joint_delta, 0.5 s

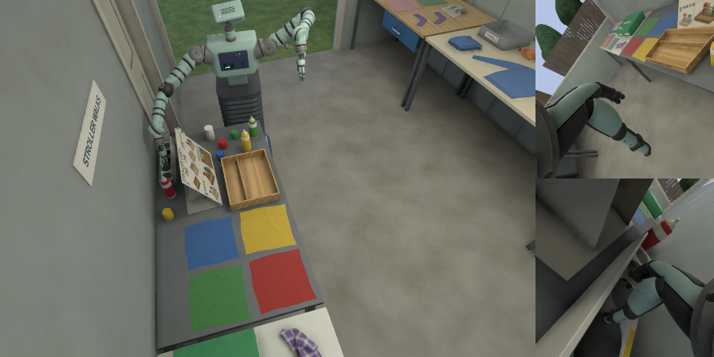R joints 54 56 -51 43 100 -45 -7, 628 -477 47, 1 -5 -100, 99 14 0, 61, tips 13 1 105, 18 80 106, 4 71 105. L joints 30 125 -10 116 127 -66 48, 414 378 398, 0 0 -100, -100 0 0, 81, tips 13 10 103, 18 -89 104, 3 -90 105. Torso joints 272. Base. Camera 1950 91 1356, -64 2 -77, 11 99 -7

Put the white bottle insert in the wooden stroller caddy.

R518559458582495488580484t500533497i499481501m500490498 L505502497500503499499500 T499 B500500500
